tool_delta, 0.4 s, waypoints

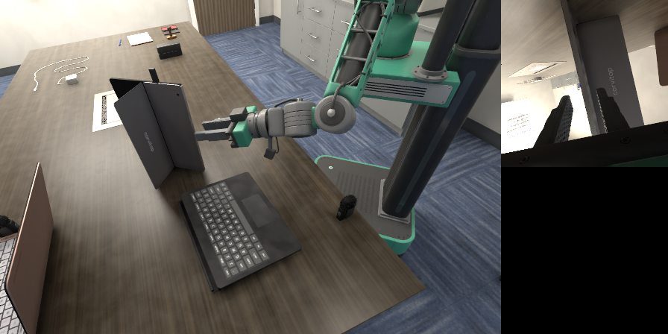R -152 410 570, -92 26 28, -29 0 -96, 36. Camera 570, -5 70 72, 100 7 0

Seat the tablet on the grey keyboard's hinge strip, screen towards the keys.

R481500608500477500500
